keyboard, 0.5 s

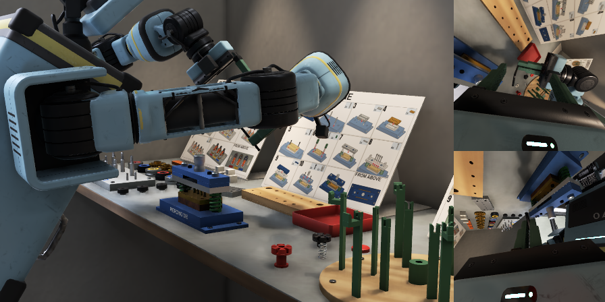R 64 209 1528, -72 65 25, -34 -1 -94, 4. L 26 120 1570, 61 77 -21, 73 -64 -25, 90. Base. Camera 384, 0 15 99, 100 0 0

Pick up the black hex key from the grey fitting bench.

R> x4 L> a8 f15 s8 k1 e1 l1 x43
